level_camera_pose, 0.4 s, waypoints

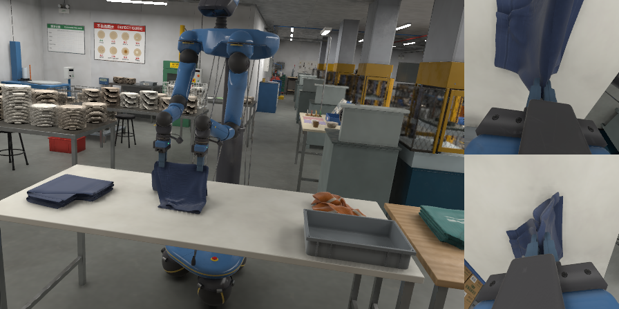R -302 522 1722, 0 100 0, 14 0 99, 13. L -114 521 1697, 0 100 0, 13 0 99, 9. Base. Camera 687, 2 25 97, 100 -8 0
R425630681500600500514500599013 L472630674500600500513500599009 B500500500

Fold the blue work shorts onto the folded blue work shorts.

R424625680500600500514500599006 L471624674500600500514500599006
